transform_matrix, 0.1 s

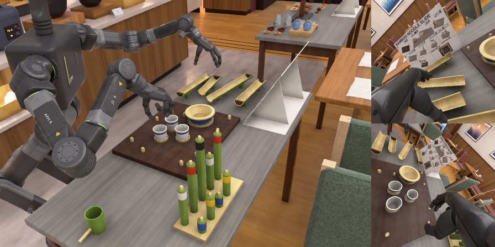R 418 -167 209, 0 0 -100, 93 36 0, 41, tips 15 19 124, 24 75 125, 6 75 125, -10 40 66, -21 39 59. L 610 353 174, 0 0 -100, -93 36 0, 96, tips 15 12 123, 21 -106 124, 4 -106 125, -13 -107 122, -28 -104 102. Base. Camera 566 -1156 801, -5 84 -54, 100 1 -6
right matrix: -0.365 0.931 -0.004 0.418 0.931 0.365 0.001 -0.167 0.002 -0.004 -1.000 0.209; gripper: 0.041; thumb: 0.015 0.019 0.124; index: 0.024 0.075 0.125; middle: 0.006 0.075 0.125; ring: -0.010 0.040 0.066; little: -0.021 0.039 0.059
left matrix: -0.355 -0.935 -0.001 0.610 -0.935 0.355 -0.002 0.353 0.002 0.000 -1.000 0.174; gripper: 0.096; thumb: 0.015 0.012 0.123; index: 0.021 -0.106 0.124; middle: 0.004 -0.106 0.125; ring: -0.013 -0.107 0.122; little: -0.028 -0.104 0.102
base: 0.000 0.000 0.000

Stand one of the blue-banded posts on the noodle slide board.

right matrix: -0.332 0.943 -0.007 0.432 0.943 0.332 -0.008 -0.230 -0.005 -0.009 -1.000 0.239; gripper: 0.038; thumb: 0.015 0.021 0.124; index: 0.024 0.074 0.125; middle: 0.006 0.073 0.126; ring: -0.010 0.040 0.067; little: -0.021 0.040 0.059
left matrix: -0.355 -0.935 0.000 0.610 -0.935 0.355 -0.002 0.354 0.002 -0.001 -1.000 0.175
